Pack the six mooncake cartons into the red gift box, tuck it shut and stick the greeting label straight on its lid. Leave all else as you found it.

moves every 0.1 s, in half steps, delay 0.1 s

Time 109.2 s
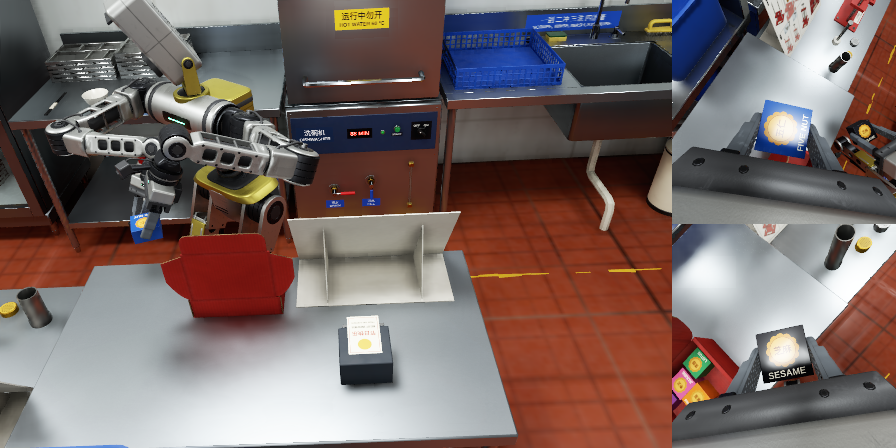C538 R354724547472587459418500557059e301676589 L383680488453587485469500595060e467666524

L503498501 B500500531
L504500500 B500500543
B500500553
R503498501 B501500561
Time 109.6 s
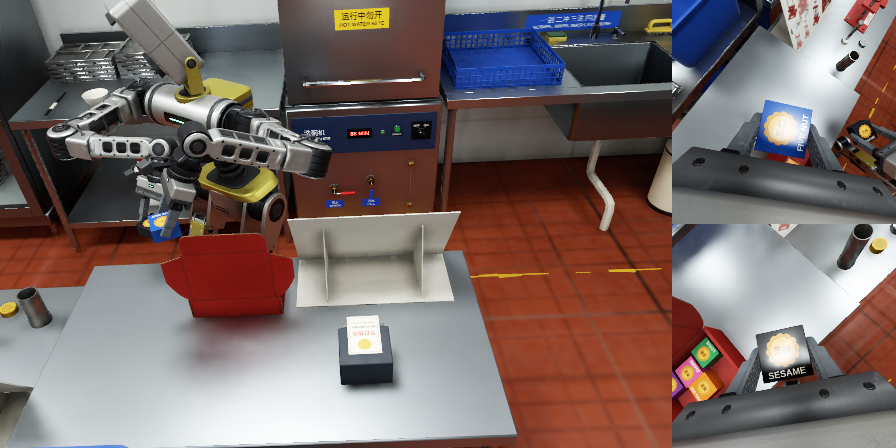C538 R364724544476587456412500547059e307676578 L399680489455587479458500591060e481666535

B501500567
L502500499 B500500572
B500500574
B500500574
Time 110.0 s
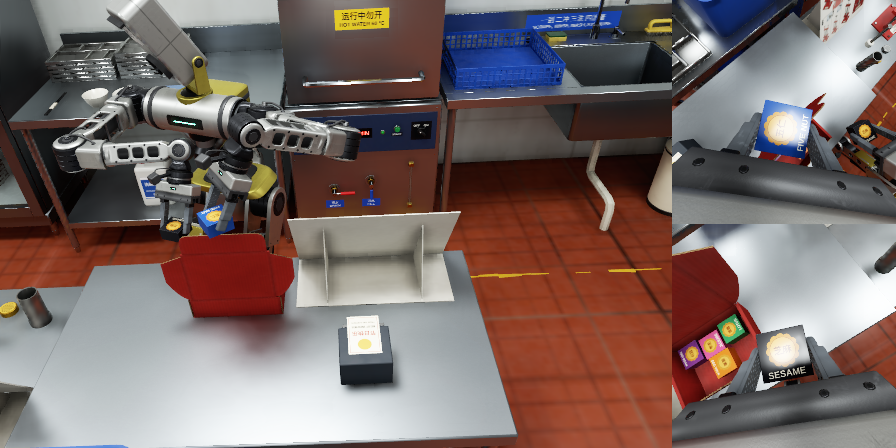C538 R383724540486587452404500528059e321676560 L429680493460587470440500580060e500666557

B500500572
B500500568
B500500562
B500500553
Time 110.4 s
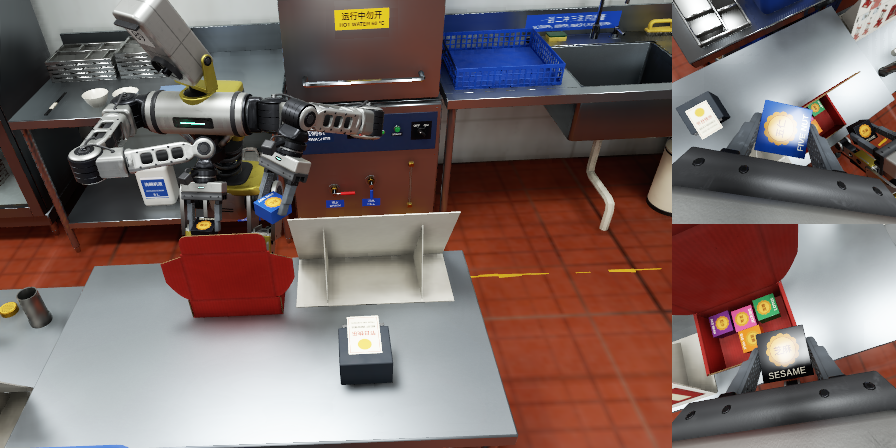C538 R403724541497587450400500506059e337676547 L458680505467587462424500565060e513666582

L497500499 B500500544
B500500533
B500500521
R497500499 B500500509
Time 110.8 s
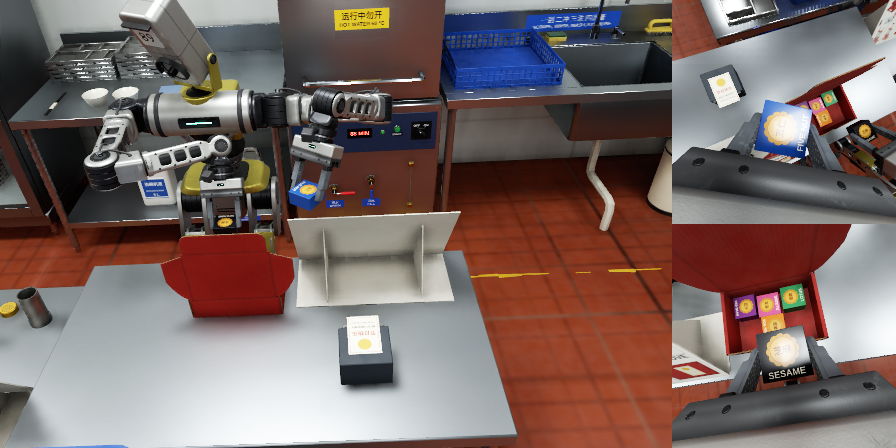C538 R414724543503587450400500494059e346676541 L473680514472587458417500555060e517666595

L496500498
hold
hold
hold
